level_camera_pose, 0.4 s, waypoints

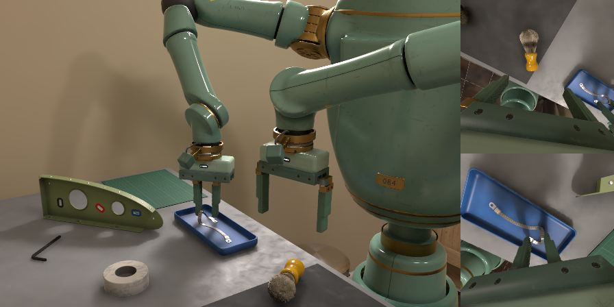R -52 434 983, -1 100 -5, -97 0 23, 26. L 105 351 777, 0 100 0, -76 0 65, 110. Base. Camera 465, 0 30 96, 100 0 0
R487609496499600495403500523026 L526588444500600500424500565110 B500500500

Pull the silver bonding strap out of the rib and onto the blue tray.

R487597496498600494403499523026
